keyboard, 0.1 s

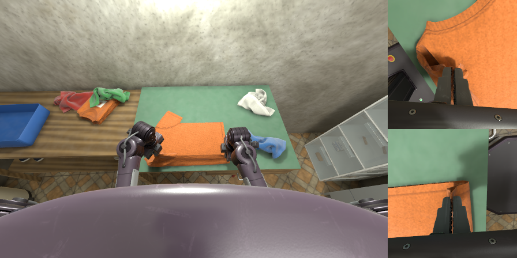R 164 687 244, 0 100 0, 2 0 -100, 2. L -183 668 249, -1 100 -1, 50 1 86, 4. Base. Head 0 60. Camera 741, 0 87 50, 100 0 0

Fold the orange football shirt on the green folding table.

R> f3 w4 x2 L> f5 w6 x3
